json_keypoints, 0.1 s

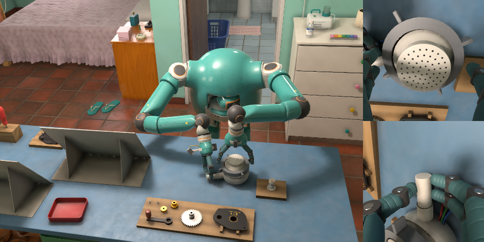R 577 -35 29, 58 19 -80, -76 -24 -61, 15, tips 0 -16 144, 12 16 145, -12 17 145. L 549 70 97, 0 1 -100, 2 100 1, 121, tips 0 68 146, 12 -69 148, -12 -70 148. Base. Camera 1775 84 1155, -81 -15 -57, -14 99 -6
{"right": {"points": [508.0, -57.8, 124.4, 590.5, -30.6, 39.7, 563.7, -39.2, 18.2], "thumb": [0.0, -16.0, 144.4], "index": [11.5, 16.3, 145.4], "middle": [-11.5, 16.8, 145.5]}, "left": {"points": [549.6, 69.3, 217.3, 550.8, 140.5, 97.7, 547.7, -0.3, 96.8], "thumb": [0.0, 68.5, 146.3], "index": [11.5, -69.2, 147.8], "middle": [-11.5, -69.7, 147.6]}, "base": [0.0, 0.0, 0.000]}

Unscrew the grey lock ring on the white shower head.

{"right": {"points": [508.0, -57.8, 124.3, 584.8, -32.6, 35.0, 569.2, -37.5, 22.6], "thumb": [0.0, 6.2, 134.1], "index": [11.5, -2.9, 137.4], "middle": [-11.5, -4.1, 135.6]}, "left": {"points": [548.8, 69.8, 223.2, 550.0, 142.7, 103.8, 546.7, -1.3, 102.7], "thumb": [0.0, 71.4, 146.3], "index": [11.5, -69.3, 147.9], "middle": [-11.5, -69.4, 147.7]}}
